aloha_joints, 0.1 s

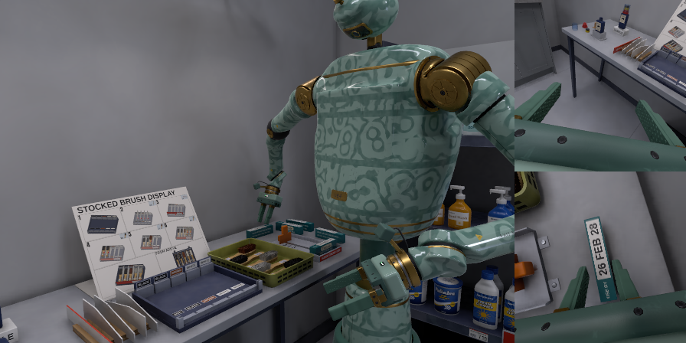R joints -22 73 -90 44 -100 -68 47, -23 -680 886, 42 9 -90, 21 -98 0, 35. L joints -25 38 -9 114 73 -20 138, 368 238 1004, 76 -50 -41, -58 -81 -8, 110. Torso joints 519. Base. Camera 817 759 1338, -49 -86 -14, -87 50 -3
[-0.434, 0.672, -0.150, 1.995, 1.279, -0.350, 2.412, 1.00, -0.383, 1.278, -1.565, 0.767, -1.749, -1.179, 0.828, 0.32, 0.519, 0.000, 0.000, 0.000]

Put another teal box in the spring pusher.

[-0.434, 0.671, -0.150, 1.995, 1.279, -0.350, 2.411, 1.00, -0.382, 1.276, -1.565, 0.767, -1.748, -1.175, 0.825, 0.32, 0.519, 0.000, 0.000, 0.000]
